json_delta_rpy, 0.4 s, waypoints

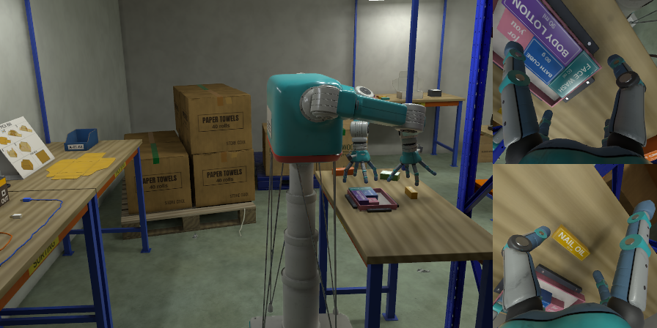R 470 21 74, 14 -1 -99, -5 -100 0, 94, tips 0 -54 123, 93 0 111, 0 54 123, -96 0 108. L 263 61 71, 2 -13 -99, -100 0 -2, 119, tips 0 66 124, 87 0 116, 0 -66 123, -87 0 116. Base. Camera -270 -1764 660, 3 96 -27, 100 -4 -3

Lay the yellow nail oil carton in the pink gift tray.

{"right": {"position": {"x": 0.0, "y": 0.3, "z": 0.0}, "grip": 0.75, "thumb": {"thumb_x": 0.0, "thumb_y": -0.2, "thumb_z": 0.0}, "index": {"index_x": 3.2, "index_y": 0.0, "index_z": -3.1}, "middle": {"middle_x": 0.0, "middle_y": 0.4, "middle_z": 0.2}, "ring": {"ring_x": -0.1, "ring_y": 0.0, "ring_z": -0.2}}, "left": {"position": {"x": 2.7, "y": 145.4, "z": 7.2}, "rotation": {"roll": 7.0, "pitch": 0.1, "yaw": 4.3}, "grip": 0.96, "thumb": {"thumb_x": 0.0, "thumb_y": 1.0, "thumb_z": -1.0}, "index": {"index_x": 8.8, "index_y": 0.0, "index_z": -7.4}, "middle": {"middle_x": 0.0, "middle_y": -1.1, "middle_z": -0.2}, "ring": {"ring_x": -8.6, "ring_y": 0.0, "ring_z": -7.1}}}
